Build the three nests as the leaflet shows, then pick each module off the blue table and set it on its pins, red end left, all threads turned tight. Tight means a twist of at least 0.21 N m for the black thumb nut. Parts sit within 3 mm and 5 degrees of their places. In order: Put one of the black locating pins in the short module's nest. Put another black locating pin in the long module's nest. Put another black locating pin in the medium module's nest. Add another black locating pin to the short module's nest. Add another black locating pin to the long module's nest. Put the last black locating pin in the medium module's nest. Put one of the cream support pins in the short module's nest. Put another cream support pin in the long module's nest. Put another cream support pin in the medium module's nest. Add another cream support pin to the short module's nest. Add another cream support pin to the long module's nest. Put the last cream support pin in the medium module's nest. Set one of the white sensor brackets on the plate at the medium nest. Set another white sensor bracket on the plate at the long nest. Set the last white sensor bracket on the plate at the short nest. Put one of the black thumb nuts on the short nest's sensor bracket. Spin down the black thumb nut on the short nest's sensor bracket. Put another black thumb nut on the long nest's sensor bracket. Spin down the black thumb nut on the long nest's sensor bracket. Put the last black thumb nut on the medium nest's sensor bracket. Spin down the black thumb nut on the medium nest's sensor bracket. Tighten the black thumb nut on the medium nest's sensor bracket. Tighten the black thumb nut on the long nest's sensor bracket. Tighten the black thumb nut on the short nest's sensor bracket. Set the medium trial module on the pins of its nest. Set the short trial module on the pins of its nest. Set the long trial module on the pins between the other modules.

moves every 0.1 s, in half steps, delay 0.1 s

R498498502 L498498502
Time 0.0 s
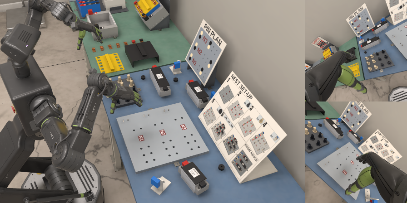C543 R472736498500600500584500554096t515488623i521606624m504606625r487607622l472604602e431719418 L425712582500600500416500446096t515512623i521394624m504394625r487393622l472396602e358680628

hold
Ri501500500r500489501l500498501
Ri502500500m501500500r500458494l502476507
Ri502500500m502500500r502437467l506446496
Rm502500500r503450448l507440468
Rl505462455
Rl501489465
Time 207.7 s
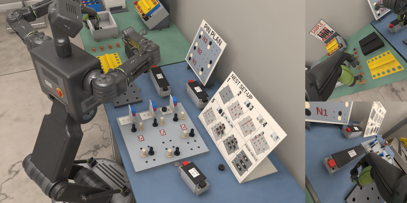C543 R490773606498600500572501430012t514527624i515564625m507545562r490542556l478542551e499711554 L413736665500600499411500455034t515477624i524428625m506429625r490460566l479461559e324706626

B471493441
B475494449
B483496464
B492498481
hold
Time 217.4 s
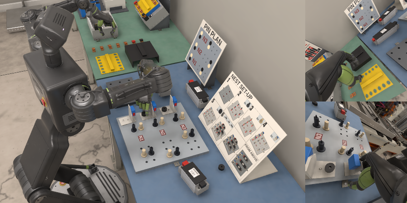C543 R493784542505600499483500401041t515508624i517584625m506544574r490540566l478539560e510704503 L435735647500600500403500474034t515477624i524428625m506429625r490460566l479461559e340706628

R462498530i498501500
R486498544i498495500
R515498546i499490501
R538498525i501486501
R548498495i504488501
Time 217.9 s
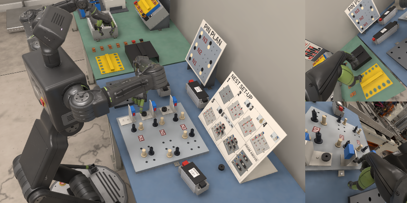C543 R489784550504600499483500402044t515507624i512590625m506544574r490540566l478539560e506706510 L434736648501600500403500474034t515477624i524428625m506429625r490460566l479461559e340706628

R535500463
R509498448i501502500e519484465
R480498460
R463498483i500505500
R459498510
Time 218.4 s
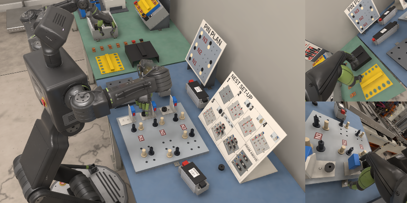C543 R493784542505600499483500401042t515508624i517585625m506544574r490540566l478539560e509704504 L435735647500600500403500474034t515477624i524428625m506429625r490460566l479461559e340706628

R464498531i498501500
R486498544i497495501
R512498545i498489501
R538498525i501485502
R550498497i504486501
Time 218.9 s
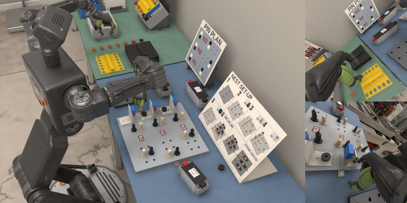C543 R488784550504600499483499402046t515507624i511593624m506544574r490540566l478539560e505705510 L434736647501600500403500474034t515477624i524428625m506429625r490460566l479461559e340706628

R541502464i503491501
R511500448i501501500
R482496458i500504500
R461496483i500507500
R457498510
